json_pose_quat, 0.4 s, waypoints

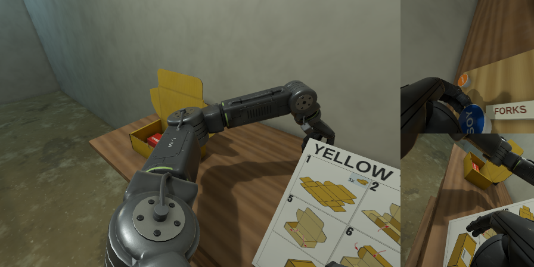R 292 73 962, 0 0 -100, -4 100 0, 81, tips 12 -11 103, 20 89 104, 6 90 105, -8 34 56, -18 33 50. L 577 386 931, 4 7 -100, -92 39 -1, 35, tips 12 -12 104, 21 -61 105, 5 -59 105, -8 -35 47, -18 -35 43. Base. Head 69 33. Camera 86 85 1295, 30 78 -55, 93 -36 0
{"right": {"position": [0.292, 0.073, 0.962], "rotation": [0.000, -0.018, 1.000, 0.000], "gripper": 0.081, "thumb": [0.012, -0.011, 0.103], "index": [0.020, 0.089, 0.104], "middle": [0.006, 0.090, 0.105], "ring": [-0.008, 0.034, 0.056], "little": [-0.018, 0.033, 0.050]}, "left": {"position": [0.577, 0.386, 0.931], "rotation": [0.038, -0.552, 0.833, 0.018], "gripper": 0.035, "thumb": [0.012, -0.012, 0.104], "index": [0.021, -0.061, 0.105], "middle": [0.005, -0.059, 0.105], "ring": [-0.008, -0.035, 0.047], "little": [-0.018, -0.035, 0.043]}, "base": [0.000, 0.000, 0.000], "head": [1.201, 0.580]}

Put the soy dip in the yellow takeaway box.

{"right": {"position": [0.293, 0.073, 0.962], "rotation": [0.001, -0.018, 1.000, -0.001], "thumb": [0.012, -0.010, 0.103], "little": [-0.017, 0.033, 0.050]}, "left": {"position": [0.464, 0.397, 0.945], "rotation": [0.028, -0.518, 0.855, 0.015], "gripper": 0.020, "thumb": [0.014, -0.028, 0.102], "index": [0.020, -0.053, 0.104], "middle": [0.005, -0.052, 0.103], "ring": [-0.009, -0.036, 0.046]}, "head": [1.199, 0.580]}
